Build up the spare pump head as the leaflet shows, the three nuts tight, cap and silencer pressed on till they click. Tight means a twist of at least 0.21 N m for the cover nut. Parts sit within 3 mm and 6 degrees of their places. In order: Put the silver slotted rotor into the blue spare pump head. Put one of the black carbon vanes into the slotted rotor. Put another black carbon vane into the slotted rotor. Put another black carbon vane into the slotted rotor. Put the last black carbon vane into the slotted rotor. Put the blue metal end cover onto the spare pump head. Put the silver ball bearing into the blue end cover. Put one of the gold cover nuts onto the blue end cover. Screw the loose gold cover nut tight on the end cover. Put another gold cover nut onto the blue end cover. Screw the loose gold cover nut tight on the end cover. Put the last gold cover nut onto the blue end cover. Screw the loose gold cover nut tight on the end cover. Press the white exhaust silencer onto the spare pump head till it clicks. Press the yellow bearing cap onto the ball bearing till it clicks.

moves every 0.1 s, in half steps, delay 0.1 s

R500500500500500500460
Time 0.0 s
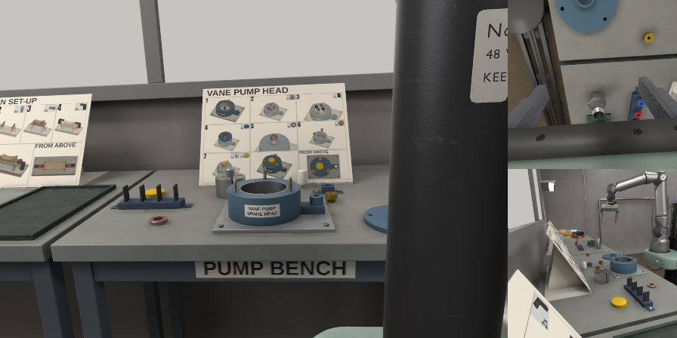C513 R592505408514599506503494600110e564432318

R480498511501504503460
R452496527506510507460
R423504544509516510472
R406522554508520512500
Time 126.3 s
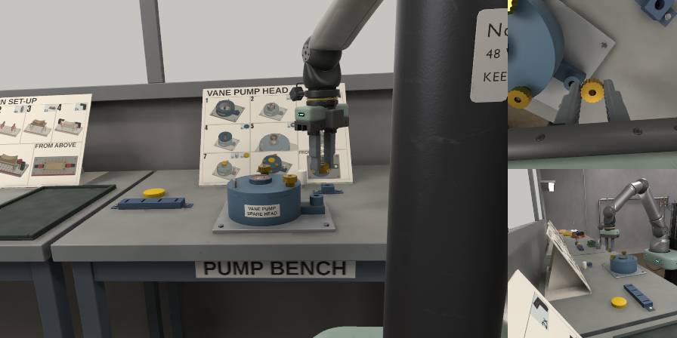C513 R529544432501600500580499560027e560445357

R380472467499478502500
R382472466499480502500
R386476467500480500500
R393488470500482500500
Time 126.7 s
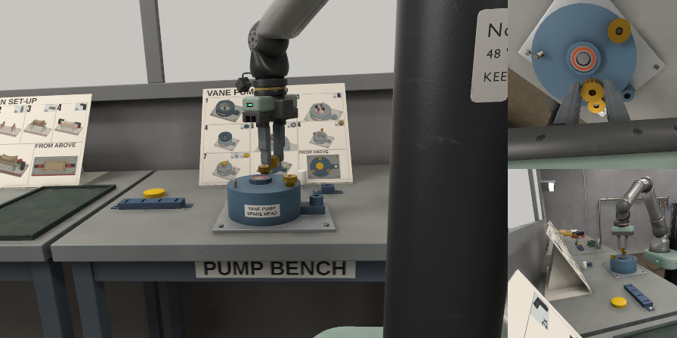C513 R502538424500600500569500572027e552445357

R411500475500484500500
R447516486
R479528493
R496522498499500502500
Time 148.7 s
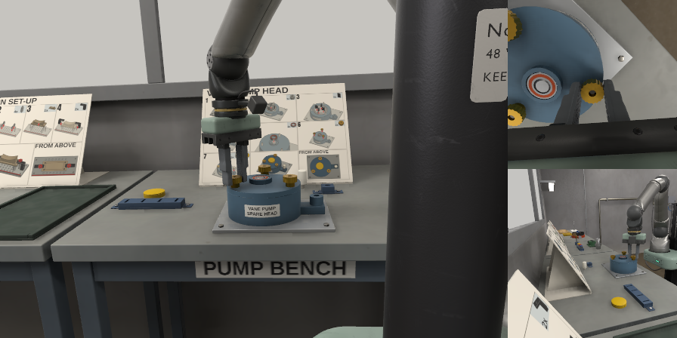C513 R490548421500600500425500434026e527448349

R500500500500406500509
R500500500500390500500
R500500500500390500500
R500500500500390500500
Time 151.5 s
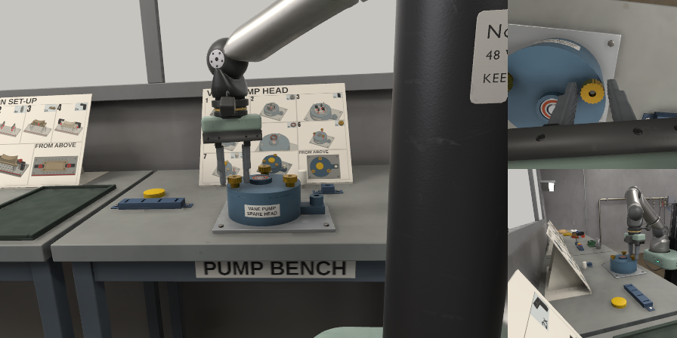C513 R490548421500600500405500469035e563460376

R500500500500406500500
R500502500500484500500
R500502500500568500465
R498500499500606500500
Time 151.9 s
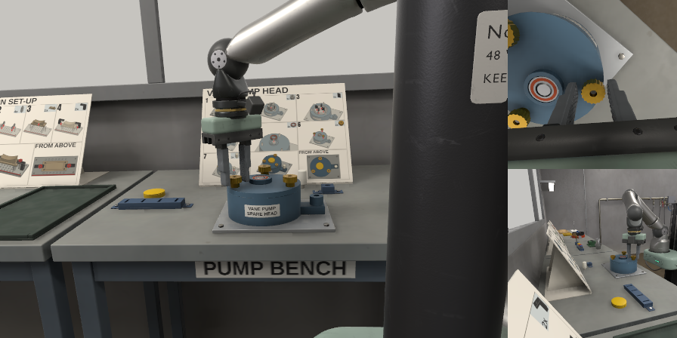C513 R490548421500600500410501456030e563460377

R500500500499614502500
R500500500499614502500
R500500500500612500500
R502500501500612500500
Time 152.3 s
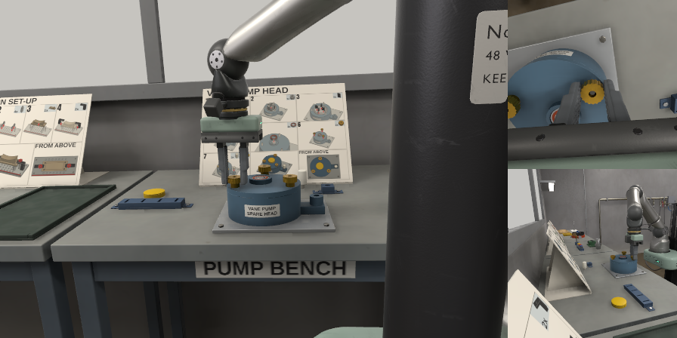C513 R489548421500600500408500540027e557455371

R502500501500612500500
R502500501500612500500
R502500501500614500500
R502500501501614498500e478490484
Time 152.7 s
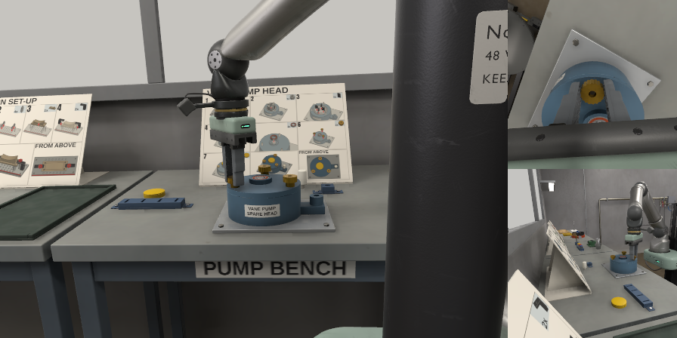C513 R489548421499600500471500596027e551451366

R503500499499612497500
R503500499498612499500
R503500499500612500500
R503500499500612500500
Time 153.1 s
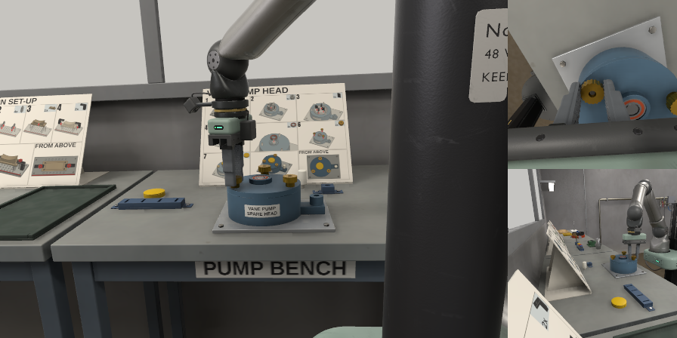C513 R489548421500600500554500584027e546450363

R503500499498612499500
R501500498498612499500
R501500498500612500500
R501500498500612500500
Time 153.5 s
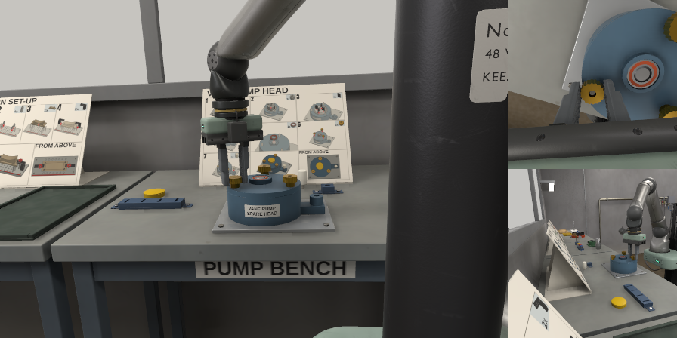C513 R490548421500600500599500514027e541448359

R501500498500612500500
R501500498500614500500
R501500498500614500500
R501500498500612500500
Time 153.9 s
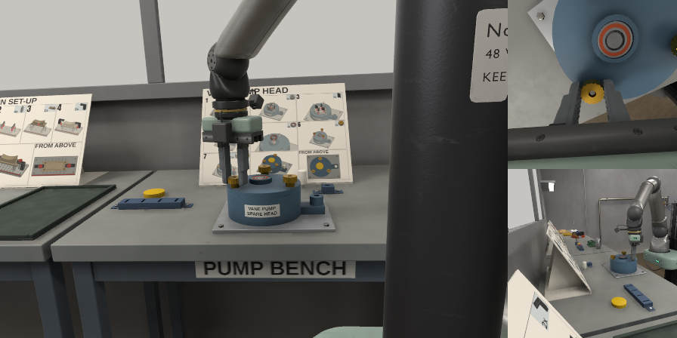C513 R490548421500600500575500434027e536448355

R501500498500612500500
R501500498500614500500
R500500500500608500500
R500500500500568500500
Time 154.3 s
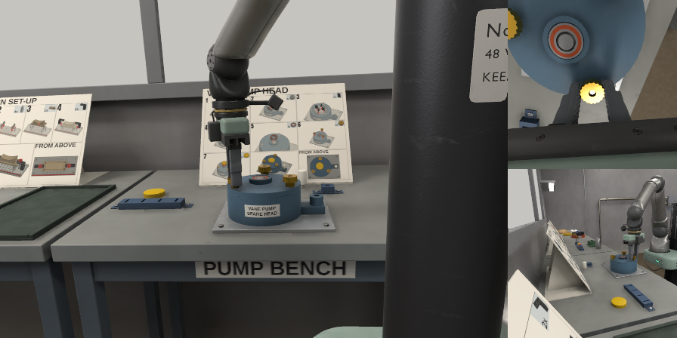C513 R490548421500600500501500400027e531448352

hold
hold
hold
R500500500500522500500
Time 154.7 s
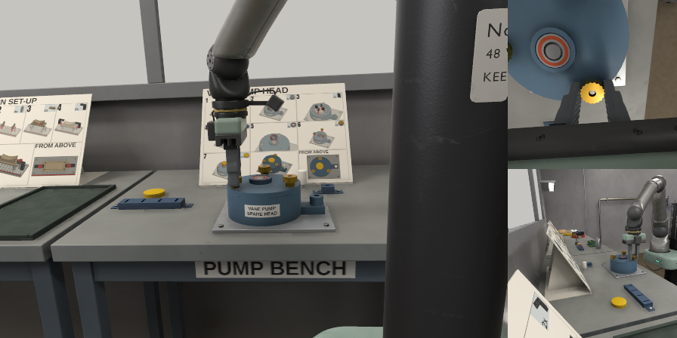C513 R490548421500600500492500400027e531448352

R500498500500538500500
R500498500500528500500
hold
hold
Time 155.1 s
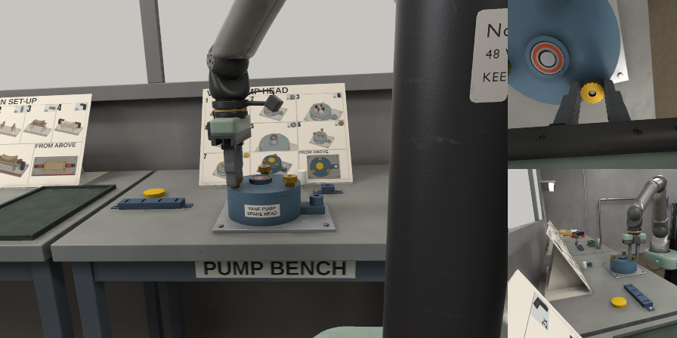C513 R490548421500600500475500403027e530448351

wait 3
R500496500
hold
hold
R500496500500500500510
R500496500500500500509
hold
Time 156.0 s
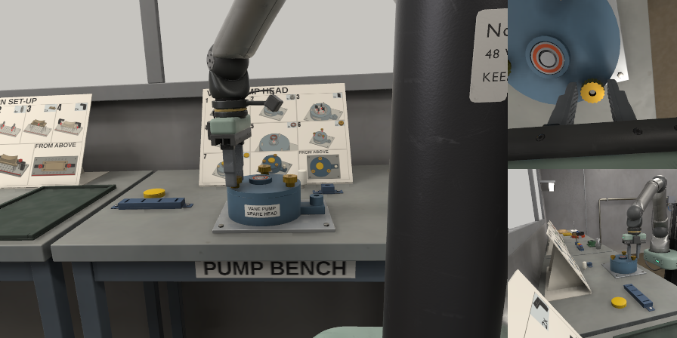C513 R490548421500600500474500403036e530448351

hold
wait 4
R500502500
hold
R500502500
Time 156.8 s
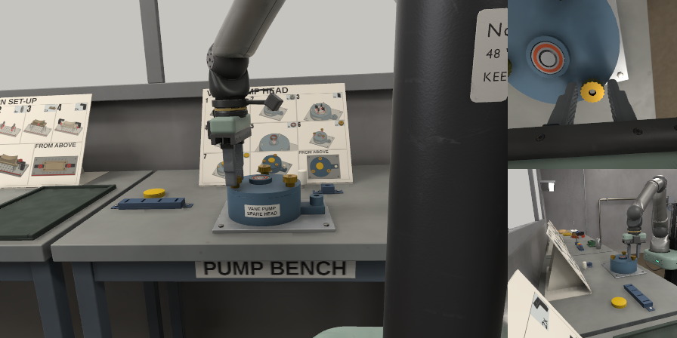C513 R490548421500600500474500403036e530448351

hold
hold
R503472503502502501500
R510444513504506502500
R530444541507518505500
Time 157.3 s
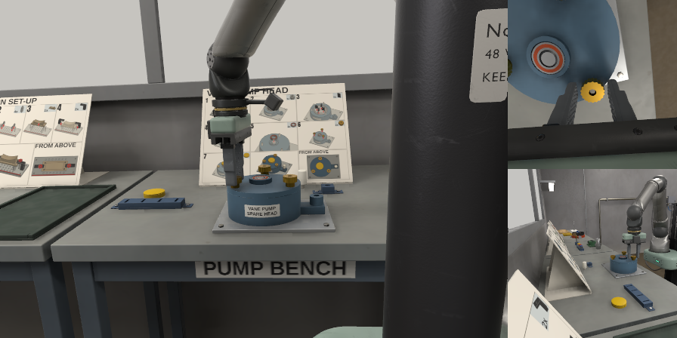C513 R490544422500600501473501404036e531446349

R551460574511532509500
R563484592515538511500
R566502595518540514500
R567512598518542514500
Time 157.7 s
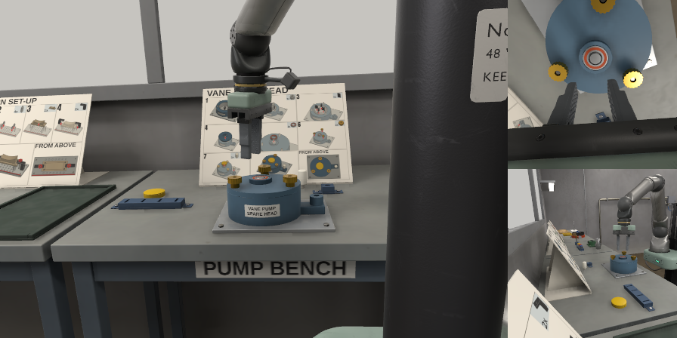C513 R502537438494599511451507413036e536447353

R568514596515540515500
R567516598515540517500
R567514598516540520500
R565518593515538521500
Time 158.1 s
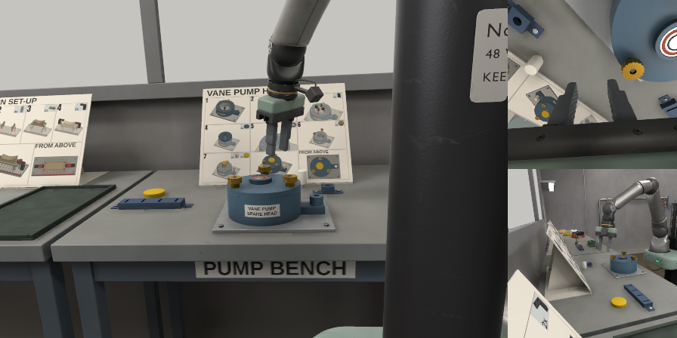C513 R516540459488596525425508434036e539452363

R560526584513534521500
R549538570511526515500e529530545
R535546552508520512500
R517546527
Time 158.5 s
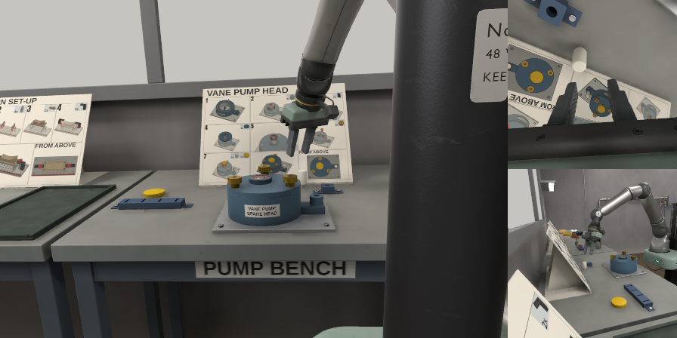C513 R529547476482591536411502453036e545458373

R503536508501504503500
R500520500
hold
hold
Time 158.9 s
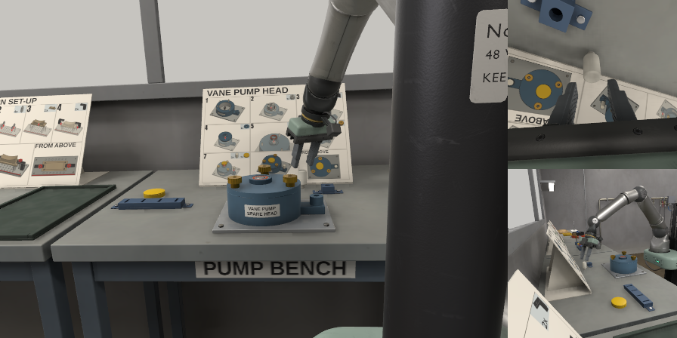C513 R530553479482591538410500457036e545460375

R498500499
hold
hold
R500518500
R500534500
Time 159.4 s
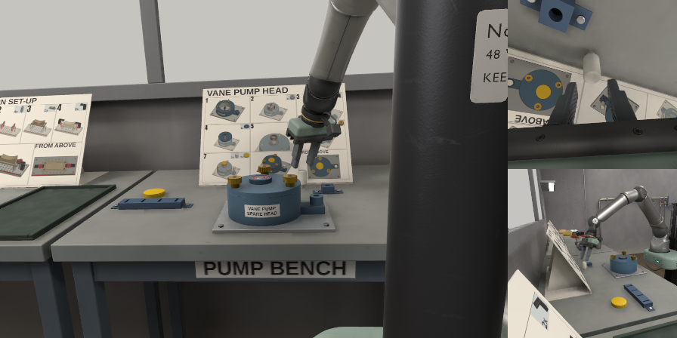C513 R530555478482591538410500457036e545461376

R500536500
R500526500
R498516499
R498508499
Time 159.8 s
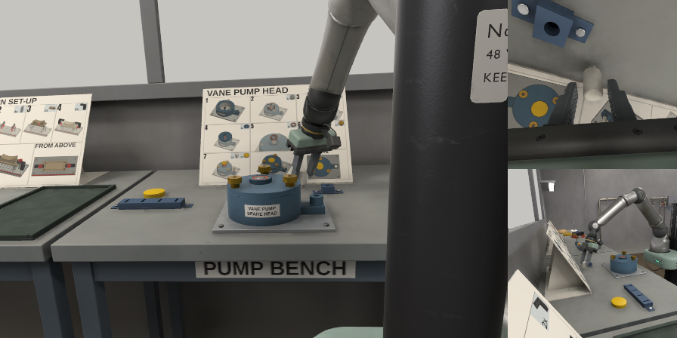C513 R530561478482591538410500457036e545463378

hold
hold
R500500500500498500464
hold
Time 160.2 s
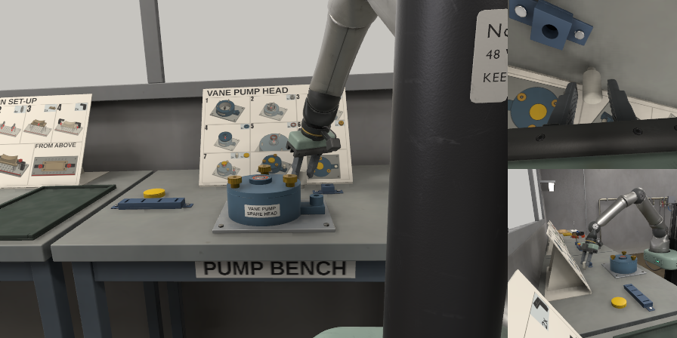C513 R530561478482591538410500456022e545463378

hold
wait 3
R500478480500496500500
R500456454500492500500
R503450421500486500500
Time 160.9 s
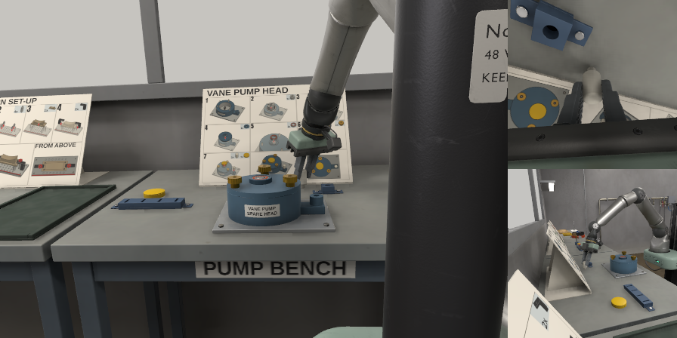C513 R530558475481591538411500454021e547458373

R501460399498482499500
R502464386498480499500
R501468383498478499500
R501472385498478499500
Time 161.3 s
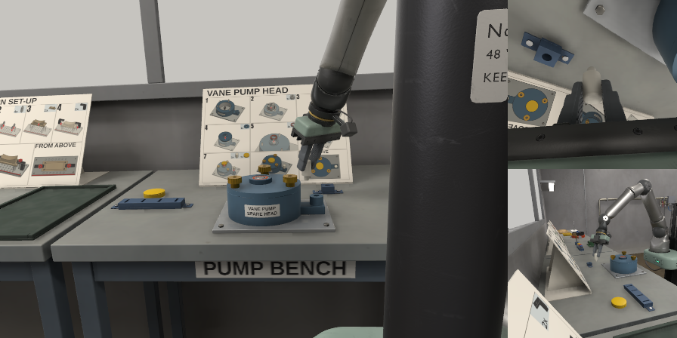C513 R530549453476591535418501442021e553444355

R502476388498478499500
R501486399497480501500
R501500416499484502500
R500518452
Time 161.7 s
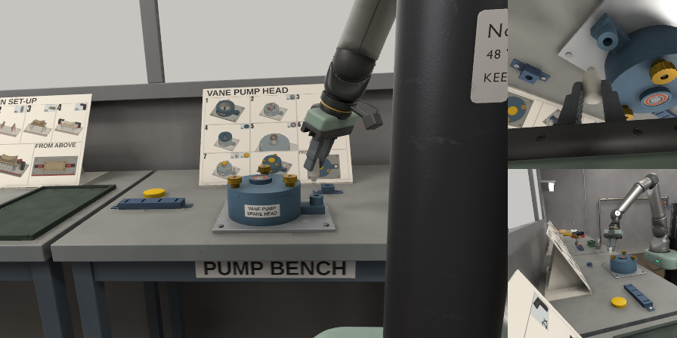C513 R530545430471591531428500431021e557437339

R501526483
R501520498498498499500
hold
hold
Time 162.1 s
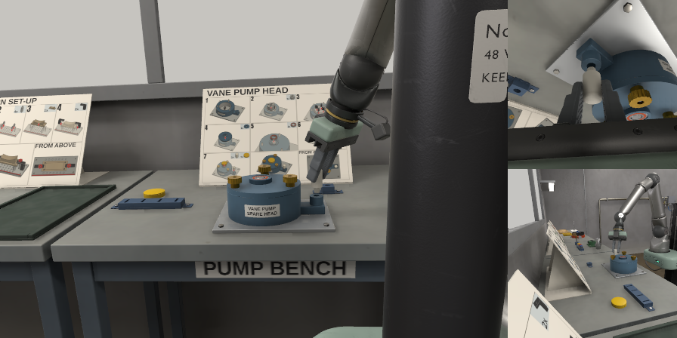C513 R530549426470591530430500428021e558437340

hold
R499506502
R499512502
R499512502
R498510499
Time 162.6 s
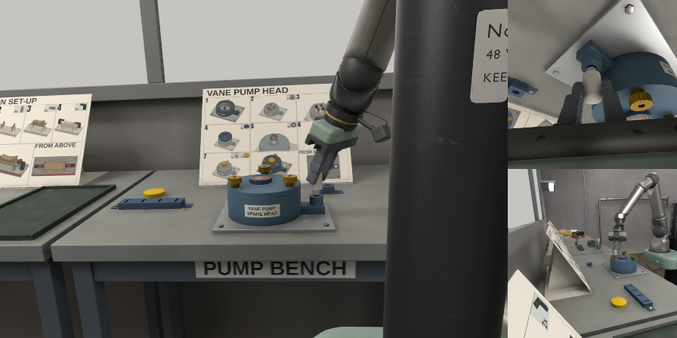C513 R530551426470591529430500428021e558437342

hold
R500502500
hold
hold
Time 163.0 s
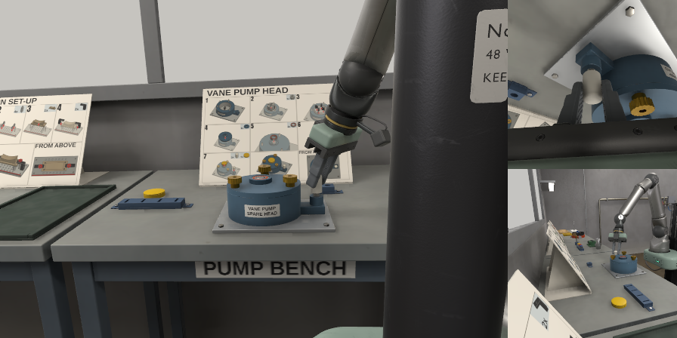C513 R530551426470591530430500428021e558438342

R500510500
R500520500
R500522500
R500520500
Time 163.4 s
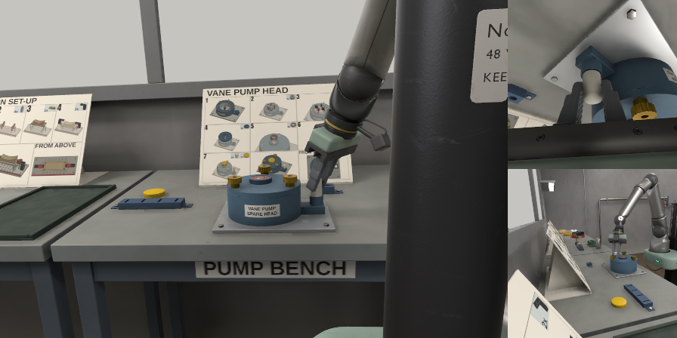C513 R530553426470591530430500428021e558438344

R500522500
R500526500
hold
R500524500
